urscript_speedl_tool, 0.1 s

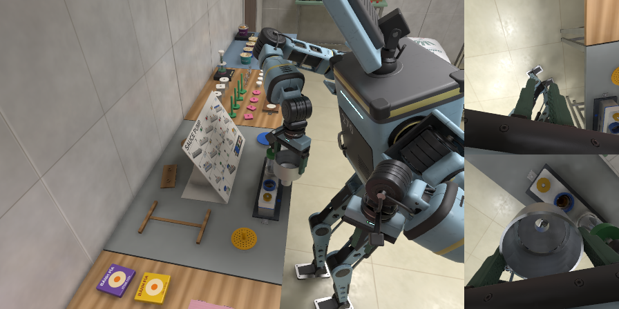R 174 684 770, -1 100 0, -63 -1 77, 99. L 292 638 417, -1 100 0, -82 0 57, 20. Base. Camera 916, -2 64 77, 100 3 0

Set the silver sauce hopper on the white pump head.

speedl(in_tool([0.000, 0.000, 0.000, 0.00, 0.00, 0.00]), a=5) # right
rq_move(35) # right
speedl(in_tool([0.000, 0.000, 0.000, 0.00, 0.00, 0.00]), a=5) # left
rq_move(208) # left
set_base([0.016, 0.004, 0.00])
